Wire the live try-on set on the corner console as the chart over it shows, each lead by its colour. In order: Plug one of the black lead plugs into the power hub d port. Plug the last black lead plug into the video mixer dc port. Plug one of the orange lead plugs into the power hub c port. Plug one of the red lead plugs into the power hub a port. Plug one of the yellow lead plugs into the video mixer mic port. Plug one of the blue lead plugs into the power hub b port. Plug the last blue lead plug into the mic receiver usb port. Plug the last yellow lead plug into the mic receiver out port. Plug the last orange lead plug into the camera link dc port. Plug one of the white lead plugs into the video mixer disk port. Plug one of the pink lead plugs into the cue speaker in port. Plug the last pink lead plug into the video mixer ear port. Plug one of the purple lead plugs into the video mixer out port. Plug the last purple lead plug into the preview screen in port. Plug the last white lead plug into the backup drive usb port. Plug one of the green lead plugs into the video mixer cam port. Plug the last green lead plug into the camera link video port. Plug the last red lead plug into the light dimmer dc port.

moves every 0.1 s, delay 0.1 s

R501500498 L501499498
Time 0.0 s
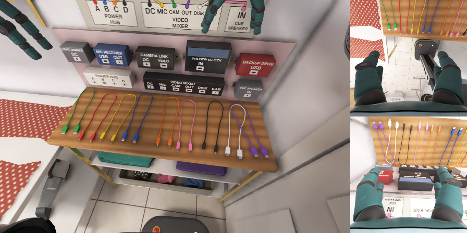C553 R537543358500600500400500508112t519434631i519566631m481566631r481434631e557514288 L418539324500600500600500493111t519566631i519434631m481434631r481566631e393507255 E504552

E500490
E500464
E500431
E500402
E500390
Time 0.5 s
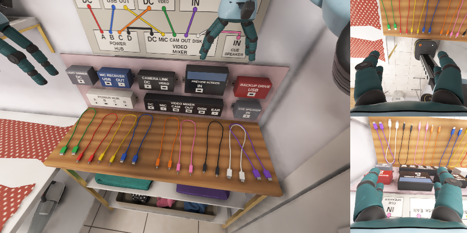C543 R537546356500600500400500508112t519434631i519566631m481566631r481434631e557518286 L418542322500600500600500493111t519566631i519434631m481434631r481566631e393510253 E504542

E500399
E500428
hold
hold
hold
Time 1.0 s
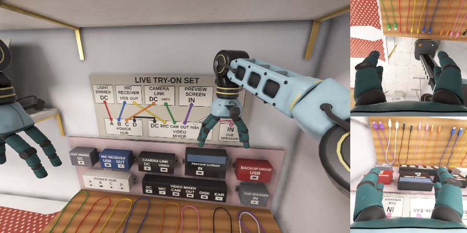C519 R537555354500600500400500508112t519434631i519566631m481566631r481434631e556527284 L418551320500600500600500493111t519566631i519434631m481434631r481566631e393519251 E504518

hold
hold
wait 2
B498503500
B492509499
B485519497
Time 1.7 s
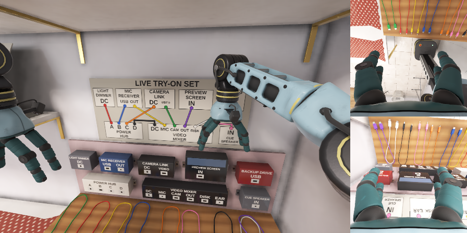C518 R537555354500600500400500508112t519434631i519566631m481566631r481434631e556527284 L418551320500600500600500493111t519566631i519434631m481434631r481566631e392519251 E504517

B478528496
B471536496
B465543495
B462548494
B460550493
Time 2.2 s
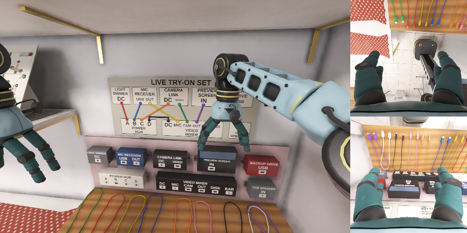C518 R537555353500600500400500508112t519434631i519566631m481566631r481434631e559526286 L418551319500600500600500493111t519566631i519434631m481434631r481566631e394520252 E504517

B459551493
L502500500 B459551494
B461548494
B465543495
B470537495
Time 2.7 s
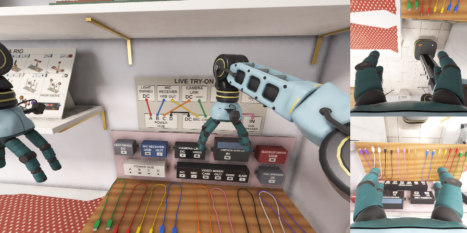C518 R537555354500600500400500508112t519434631i519566631m481566631r481434631e559527287 L418552320500600500600500493111t519566631i519434631m481434631r481566631e396519253 E504517

L504499501 B477530496
B484521497
B491511499
hold
hold
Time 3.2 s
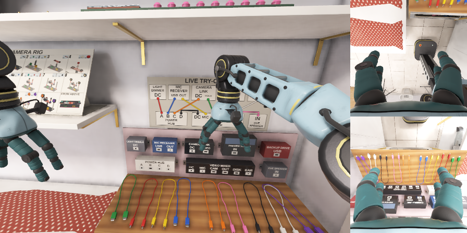C518 R538555354500600500400500508112t519434631i519566631m481566631r481434631e558527285 L419552320500600500600500493111t519566631i519434631m481434631r481566631e395519253 E504517

hold
hold
hold
R499499496
hold
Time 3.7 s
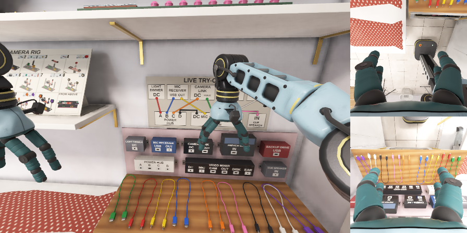C518 R537555354500600500400500508112t519434631i519566631m481566631r481434631e557527284 L418551320500600500600500493111t519566631i519434631m481434631r481566631e393519251 E504517

hold
hold
hold
hold
hold
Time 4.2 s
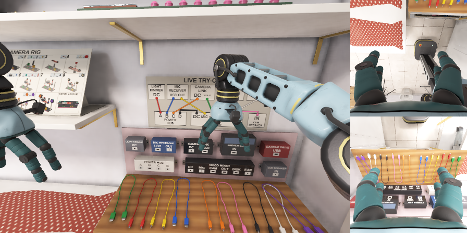C518 R537555354500600500400500508112t519434631i519566631m481566631r481434631e557527284 L418551320500600500600500493111t519566631i519434631m481434631r481566631e392519251 E504517

hold
hold
hold
hold
hold
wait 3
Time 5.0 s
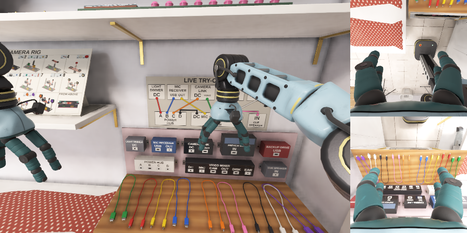C518 R537555354500600500400500508112t519434631i519566631m481566631r481434631e557527284 L418551320500600500600500493111t519566631i519434631m481434631r481566631e393519251 E504517

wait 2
L500500499
L497505500500499501500
L491515501499497501500
L483529502498495502500e487517505
L476544503498493503500e480527506
L470558503498492504500e475537506
L468572502498491505500e472545504
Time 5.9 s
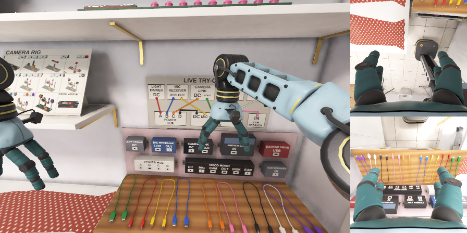C518 R537555354500600500400500508112t519434631i519566631m481566631r481434631e556527284 L413560321498600498600502497111t519566631i519434631m481434631r481566631e389524252 E504517

L469586499498491505500e471554502
L474596494499491505500e472563498
L481602489501493504500e475571493
L487600487504495503500e479580486
L491590488507499501500
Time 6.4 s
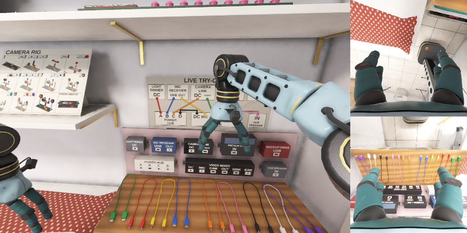C518 R537555354500600500400500508112t519434631i519566631m481566631r481434631e557527284 L401595321493600495599508510111t519566631i519434631m481434631r481566631e377547252 E504517

L494579492509503499500e495589476
L500570495510506498500e506591476
L509564499511508498500e518591480
L521559502511508499500e529590484
L531554506511508499500e540586488
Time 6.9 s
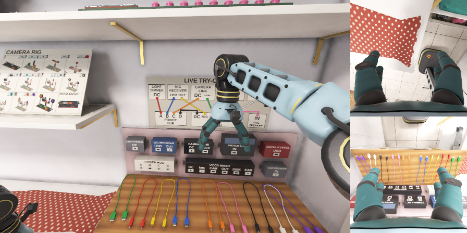C518 R538555354500600500400500508112t519434631i519566631m481566631r481434631e557527284 L398629319494600506600505507111t519566631i519434631m481434631r481566631e376584244 E504517

L541546508511507499500e550580492
L548537510512507498500e557573494
L552528511512506498500e562564497
L553519512511505498500e564554500
L552511512510504499500e564543502
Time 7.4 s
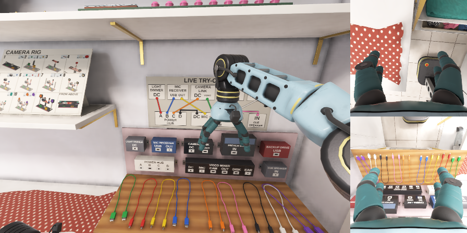C518 R537555354500600500400500508112t519434631i519566631m481566631r481434631e557527284 L414648322499598522600502498111t519566631i519434631m481434631r481566631e395616239 E504517

L549504511509504499500e561534504
L544499509508503499500e556526504
L538496508507502499500e548519504
L531494506506501499500e540513504
L523494504e530508503
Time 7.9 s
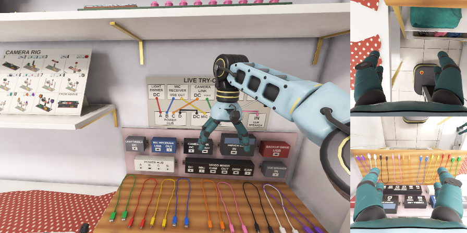C518 R537555354500600500400500508112t519434631i519566631m481566631r481434631e556527284 L433650327502594533600500493111t519566631i519434631m481434631r481566631e419630240 E504517

L515496502e520504503
hold
L503499500501500500500
hold
hold
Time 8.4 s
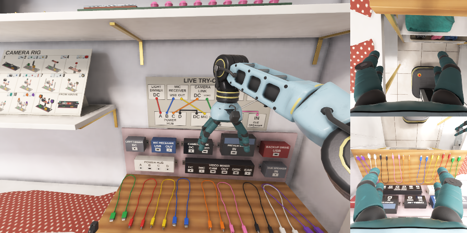C518 R537556354500600500400500508112t519434631i519566631m481566631r481434631e557527284 L439649328503593537600500493111t519566631i519434631m481434631r481566631e427633241 E504517

hold
hold
hold
L501499498
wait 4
L500499499
hold
hold
hold
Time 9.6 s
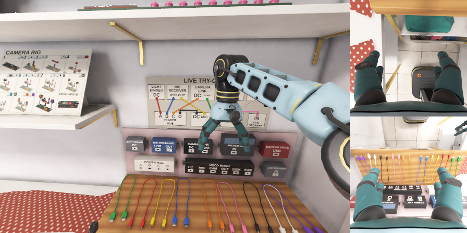C518 R537555354500600500400500508112t519434631i519566631m481566631r481434631e557527284 L439649328503593537600500493111t519566631i519434631m481434631r481566631e427633240 E504517

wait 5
R500502499
R498509500499499502500
R495521503498497504500
R491534505497495506500
R486547506497493509500e516519511
R480557505497491513500e523524513
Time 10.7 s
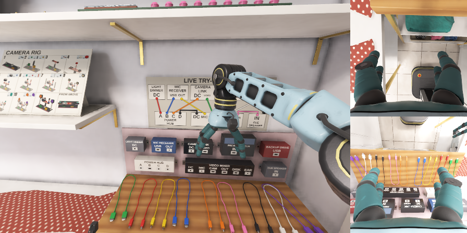C518 R535563355496600497400496504112t519434631i519566631m481566631r481434631e558529286 L439649328503593537600500493111t519566631i519434631m481434631r481566631e427633241 E504517

R472563502498489517500e530531515
R464564499500488521500e533536514
R457560495502488525500e536542512
R451549492506489530500e540547509
R448532489511491535500e546552504
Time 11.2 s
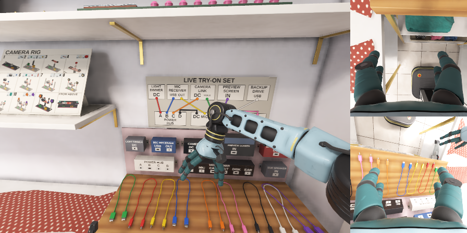C518 R521589356471595493405470488112t519434631i519566631m481566631r481434631e569541291 L439648328503593537600500493111t519566631i519434631m481434631r481566631e427633240 E504517

R451510490516494539500e549558498
R460484492522499542500e552560490
R472456495527504547500e552562481 Le500502503
R473431493527510555500e545567476
R465415488517514566500e526568479
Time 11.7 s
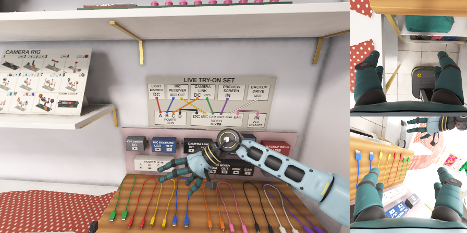C518 R501586354425564513435430470112t519434631i519566631m481566631r481434631e589563289 L439648328503593537600500493111t519566631i519434631m481434631r481566631e427632240 E504517

R459411486500516576500e503569485
R467418494482518581500e484569489
R489434511467521582500e473570488
R518461529456526578500
R541497542446530572500
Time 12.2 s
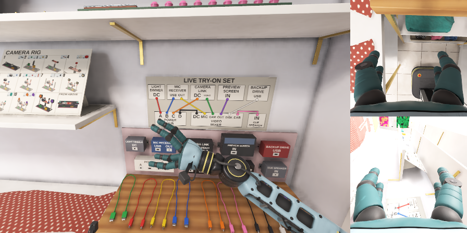C518 R488552353412474539523403487112t519434631i519566631m481566631r481434631e592589283 L439648328503593537600500493111t519566631i519434631m481434631r481566631e427633241 E504517

R556537546438531564500e461570468
R563574541433532556500e460566462
R570602529431532546500e463559456
R581619511432533535500e471550452
R594625491436533525500e480542448
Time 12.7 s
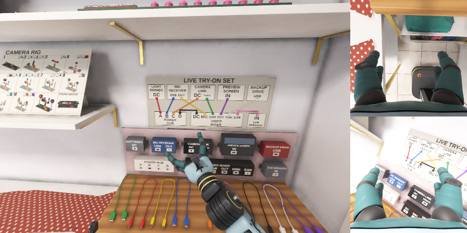C518 R514573371469483594590463523112t519434631i519566631m481566631r481434631e579614271 L439648328503593537600500493111t519566631i519434631m481434631r481566631e427633241 E504517

R602624469439531516500e487535447
R602617450442527509500e492528448
R591606434446522506500e494521450
R577591424450517505500e496515454
R562576420455512504500e497511459
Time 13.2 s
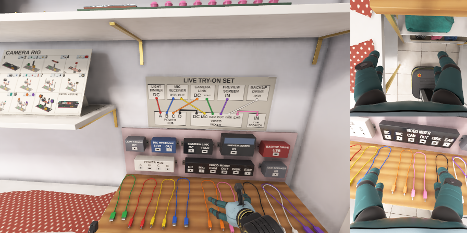C518 R554623355502557582600494502112t519434631i519566631m481566631r481434631e574629249 L439648328503593537600500493111t519566631i519434631m481434631r481566631e427633241 E504517

R549560421461509504500e498508465
R538546428467506504500e498505470
R528534439473504503500e499503477
R520523452479502502500e499501484
R512515467485501501500
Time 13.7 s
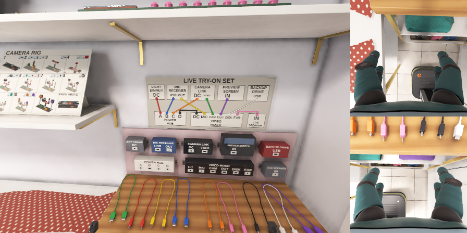C518 R572645325503589546600500494112t519434631i519566631m481566631r481434631e573632233 L439648329503593537600500493111t519566631i519434631m481434631r481566631e427633241 E504517

R506507481
hold
hold
hold
R500500499
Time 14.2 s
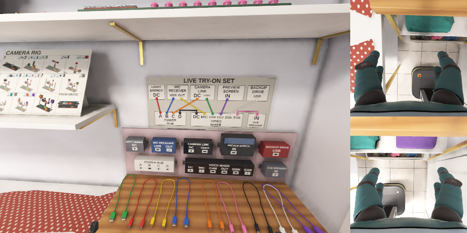C518 R574648319503593537600500493112t519434631i519566631m481566631r481434631e573633230 L439649329503593537600500493111t519566631i519434631m481434631r481566631e427633241 E504517

hold
hold
R500500498
hold
hold
R500499499
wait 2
R500499499 L500499499
R500494499e500495501 L500494499e500495501
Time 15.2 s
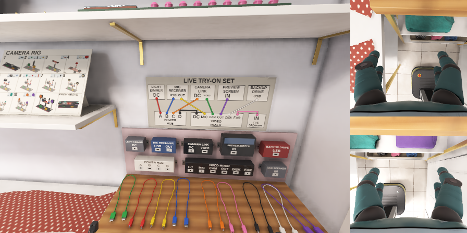C518 R574648318503593537600500493112t519434631i519566631m481566631r481434631e573633230 L439649329503593537600500493111t519566631i519434631m481434631r481566631e427633241 E504517

R500487499e500487501 L500487499e500487501
R500478499e500479501 L500478499e500479501
R500470499e500474503 L500470499e500474503
R500467499e500473504 L500466499e500473504
R500468499e500473503 L500468499e500473503
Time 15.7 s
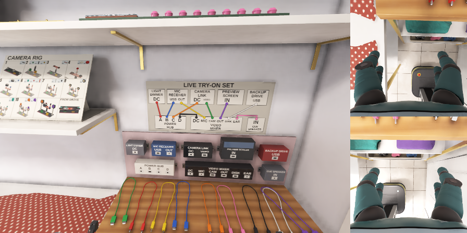C518 R574647318503593537600500493112t519434631i519566631m481566631r481434631e573634230 L439647329503593537600500493111t519566631i519434631m481434631r481566631e427634241 E504517

R500472499e500473501 L500472499e500473501
R500472499e500473501 L500473499e500473501
R500473499e500473501 L500473499e500473501
R500473499e500473500 L500473499e500473500
R500473499e500473500 L500473499e500473500
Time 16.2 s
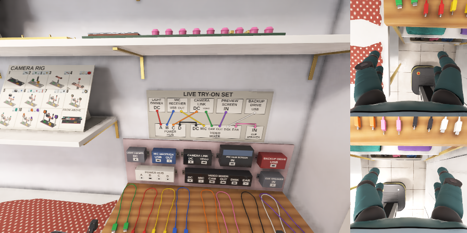C518 R574646318503593537600500493112t519434631i519566631m481566631r481434631e573634231 L439647328503593537600500493111t519566631i519434631m481434631r481566631e427634242 E504517

R500476499e500473499 L500476499e500473499
R500482499e499475497 L500482499e500475497
R500490499e500484498 Le500484498
hold
L500498499
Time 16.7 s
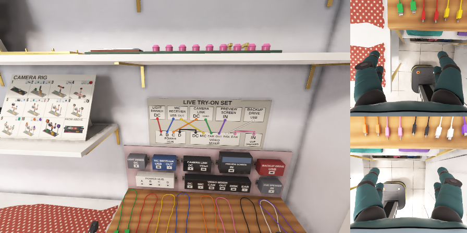C518 R574648318503593537600500493112t519434631i519566631m481566631r481434631e573633230 L439649329503593537600500493111t519566631i519434631m481434631r481566631e427633241 E504517

hold
hold
hold
R500502499t500502500i500498500m500498500r500502500 L500503499t500498500i500502500m500502500r500498500
R500506499t500512500i500488500m500488500r500512500 L500506499t500488500i500512500m500512500r500488500
R500510499t500512500 L500510499t500488500i500512500m500512500r500488500
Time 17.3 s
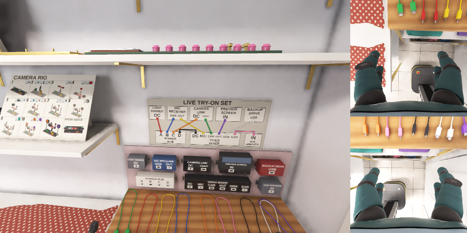C518 R574648318503593537600500493112t519434631i519566631m481566631r481434631e573633230 L439649329503593537600500493111t519566631i519434631m481434631r481566631e427633241 E504517

R500512499t500511500i500489500m500489500r500511500 L500511499t500489500i500511500m500511500r500489500
R500511499t500511500i500489500m500489500r500511500 L500512498t500489500i500511500m500511500r500489500
R500510499t500511497i500489499m500489499r500511499 L500510499t500489497i500511499m500511499r500489499
R499507499t500511492i500489495m500489495r500511495 L500507499t500489492i500511494m500511494r500489494
Rt500514485i500489488m500489488r500511488 L500503499t500485485i500511488m500511488r500489488
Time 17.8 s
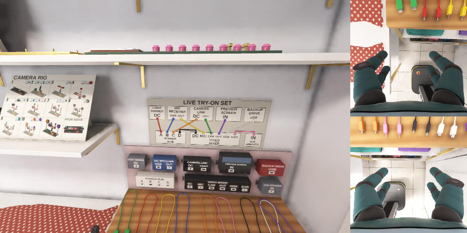C518 R574653318503593537600500493079t519454631i519548631m481548631r481452631e573633228 L439653329503593537600500493078t519546631i519452631m481452631r481548631e427633239 E504517

Rt500515483i500484482m500484482r500516482 Lt500485484i500516483m500516483r500484483
Rt500512487i500486485m500486485r500514485 Lt500488487i500514485m500514485r500486485
Rt500509491i500489488m500489488r500511488 Lt500492491i500511488m500511488r500489488
Rt500507496i500491493m500491493r500509493 Lt500494496i500509493m500509493r500491493
Rt500503498 Lt500497499i500506497m500506497r500494497
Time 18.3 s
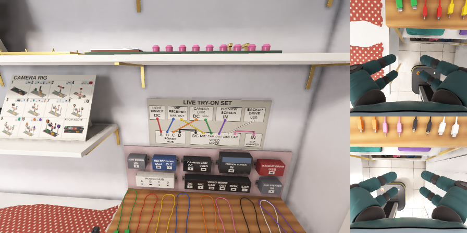C518 R574654318503593537600500493039t519474611i519528613m481528613r481472613e572633227 L439654329503593537600500493038t519526611i519472613m481472613r481528613e427633238 E504517

Rt500502500i500498498m500498498r500502498 Lt500497499i500502498m500502498r500498498 B505502500
Rt500501500i500498499m500498499r500502499 Li500502499m500502499r500498499 B514506500
B525510500
B535513500
B543516500
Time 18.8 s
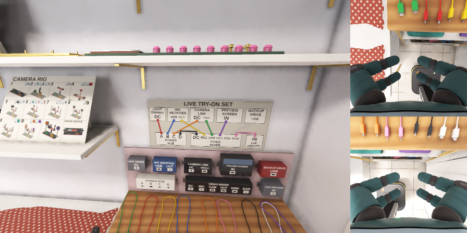C518 R574654319503593538600500493029t519478609i519523609m481523609r481477609e572633230 L439654330502593538600500493028t519522609i519477609m481477609r481523609e426633241 E504517

B549519500
B554521500
R500499499 B557522500
B557522500
B556522501
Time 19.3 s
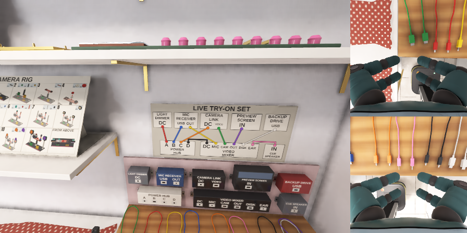C518 R574654319503593537600500493028t519478609i519522609m481522609r481478609e572633228 L439654329503593537600500493028t519522609i519478609m481478609r481522609e427633239 E504517

B553521501
B547519500
B540516500
B532512500
B523508500
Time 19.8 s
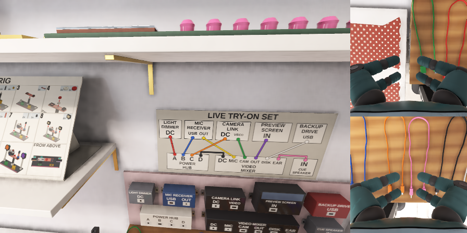C518 R574654317503593537600499493028t519478609i519522609m481522609r481478609e573633226 L439654328503593537600500493028t519522609i519478609m481478609r481522609e428633237 E504517

B512505500
hold
hold
hold
hold
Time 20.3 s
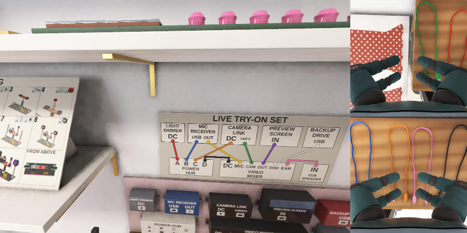C518 R574654318503593537600500493028t519478609i519522609m481522609r481478609e573633227 L439654328503593537600500493028t519522609i519478609m481478609r481522609e427633238 E504517

L500501502
hold
hold
hold
E500502
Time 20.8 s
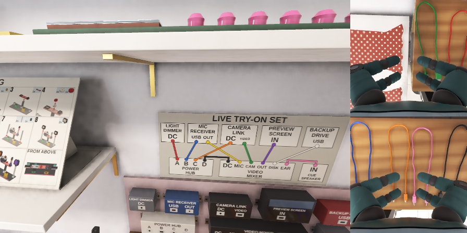C518 R574654318503593537600500493028t519478609i519522609m481522609r481478609e572633227 L439654328503593537600500493028t519522609i519478609m481478609r481522609e427633238 E504517

E498518
E495547
E491579
E489600
E488601
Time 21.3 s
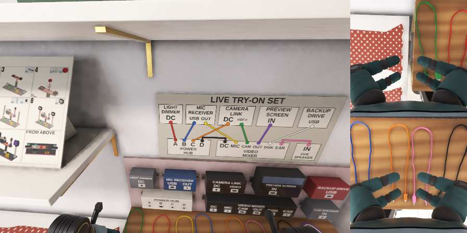C527 R572651320502593537600500495028t519478609i519522609m481522609r481478609e572629229 L438651328502593537600500494028t519522609i519478609m481478609r481522609e427629237 E503526

E491580
hold
hold
hold
hold
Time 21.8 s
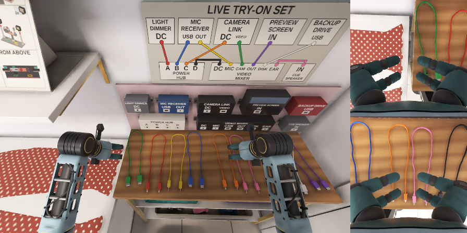C549 R568642326501593537600500499028t519478609i519522609m481522609r481478609e572621235 L433643328500593537600500499028t519522609i519478609m481478609r481522609e427621237 E500548

hold
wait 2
R515506493496501500500t500501499i500498499m500498499r500502499
R531513486492503500500t500504498i500495497m500495497r500505497
R549521479486506501500t500502499i500497499m500497499r500503499
R559527475481508501500t500504498i500494497m500494497r500506497
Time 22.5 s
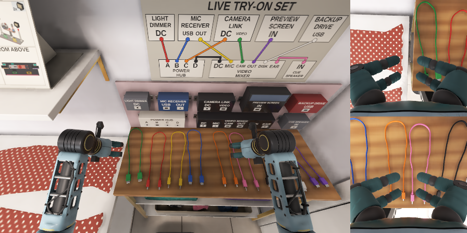C549 R572644324501594534600500498026t519479608i519521608m481521608r481479608e574621234 L433643328500593537600500499028t519522609i519478609m481478609r481522609e427621237 E500549

R564532474477509502500t500499501i500501501m500501501r500499501
R563536475476509502500i500502502m500502502r500498502
R553535480480507501500
R540531485486505501500
R524520491
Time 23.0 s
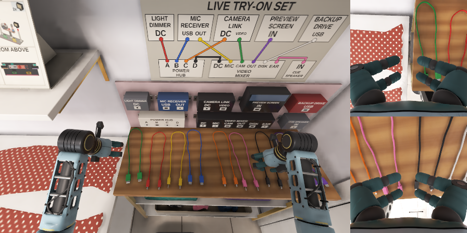C549 R596658314500600505599501487024t519480609i519520609m481520609r481480609e581619238 L433642328500593537600500499028t519522609i519478609m481478609r481522609e426621237 E500549

R511510495
hold
hold
hold
hold
